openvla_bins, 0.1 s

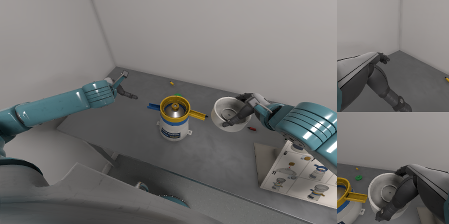R 221 -3 467, -43 26 86, 58 -65 48, 96, tips 15 -19 119, 21 112 120, 4 112 123. L -193 -98 598, 39 9 92, 78 50 -38, 96, tips 15 28 113, 21 -121 114, 4 -122 115. Base. Head 20 53. Camera 591, 0 -60 -80

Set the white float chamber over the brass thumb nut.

111 122 125 128 119 117 255 128 128 128 128 128 128 128 128 128 128 128 128 128 128 128 254 128 128 128 128 128 128 128 128 128 128 128 128 128 128
